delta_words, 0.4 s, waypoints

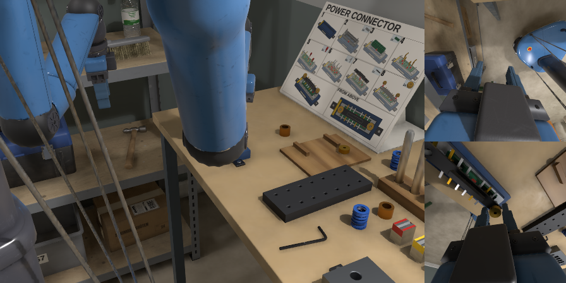R 37 461 868, -1 100 0, 99 1 -17, 31. L -286 439 996, 2 99 11, 21 10 -97, 54. Base. Camera 545, -1 50 87, 100 2 0

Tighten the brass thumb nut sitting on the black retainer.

R right 0 tipaway 1 ccw 51 L right 1 B500500500
